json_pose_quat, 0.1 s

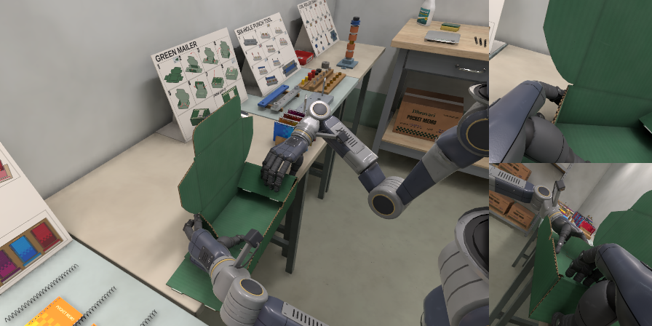R 469 -109 844, 3 50 -87, 14 86 50, 50, tips 15 13 124, 21 79 125, 4 77 126, -12 79 122, -27 82 109. L 536 95 824, 29 -83 -48, -95 -20 -24, 96, tips 20 13 123, 24 -108 124, 6 -106 125, -10 -40 66, -21 -39 59. Base. Camera 211 514 1402, 42 -69 -59, -86 -52 0
{"right": {"position": [0.469, -0.109, 0.844], "rotation": [0.003, -0.069, -0.964, -0.258], "gripper": 0.050, "thumb": [0.015, 0.013, 0.124], "index": [0.021, 0.079, 0.125], "middle": [0.004, 0.077, 0.126], "ring": [-0.012, 0.079, 0.122], "little": [-0.027, 0.082, 0.109]}, "left": {"position": [0.536, 0.095, 0.824], "rotation": [0.235, 0.627, -0.587, 0.455], "gripper": 0.096, "thumb": [0.020, 0.013, 0.123], "index": [0.024, -0.108, 0.124], "middle": [0.006, -0.106, 0.125], "ring": [-0.010, -0.040, 0.066], "little": [-0.021, -0.039, 0.059]}, "base": [0.000, 0.000, 0.000]}

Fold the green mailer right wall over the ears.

{"right": {"position": [0.475, -0.107, 0.835], "rotation": [0.014, -0.014, -0.977, -0.214], "gripper": 0.048, "thumb": [0.015, 0.014, 0.124], "middle": [0.004, 0.076, 0.125]}, "left": {"position": [0.535, 0.092, 0.811], "rotation": [0.226, 0.621, -0.599, 0.453], "thumb": [-0.006, 0.017, 0.117], "index": [0.026, -0.110, 0.123], "little": [-0.021, -0.039, 0.060]}}
